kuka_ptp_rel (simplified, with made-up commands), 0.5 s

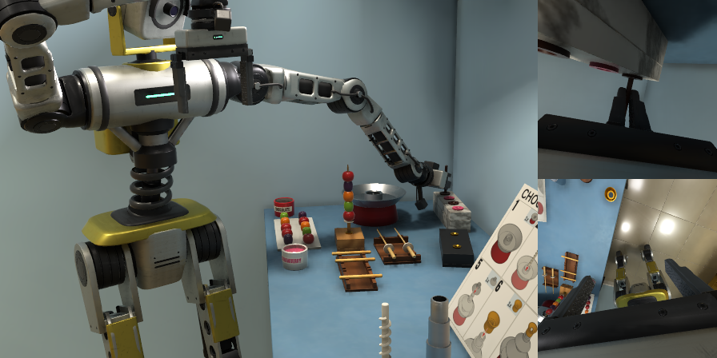R joints 124 15 -88 95 -56 97 -97, 342 0 458, 0 0 -100, 0 -100 0, 110. L joints -4 82 -77 46 22 -35 -23, 38 888 93, -19 90 -39, -98 -21 0, 7. Torso joints 460. Base. Camera 1277 -470 586, -83 50 -25, 53 85 -5

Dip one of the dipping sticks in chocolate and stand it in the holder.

L: PTP_REL {A1 0.56, A2 -2.90, A3 0.30, A4 -3.80, A5 -0.25, A6 0.81, A7 -0.92}
L: GRIP(7.8)
